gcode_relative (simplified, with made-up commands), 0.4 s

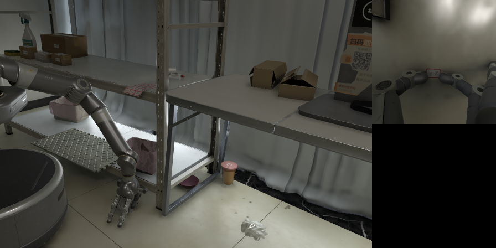R 582 63 3, 0 -1 -100, -59 -81 1, 21, tips 0 -24 157, 30 118 162, 0 20 159, -30 119 162. Camera 614 -1237 957, 17 92 -36, 99 -16 3

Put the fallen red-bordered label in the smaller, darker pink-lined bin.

G91 G1 X5.5 Y-2.7 Z6.3 A-1.8 B-3.4 C-0.9 S28.8
M100 (thumb) 0.0 -3.6 0.0
M100 (index) 0.0 8.2 -6.6
M100 (middle) 0.0 5.0 0.4
M100 (ring) 0.0 10.3 -8.1
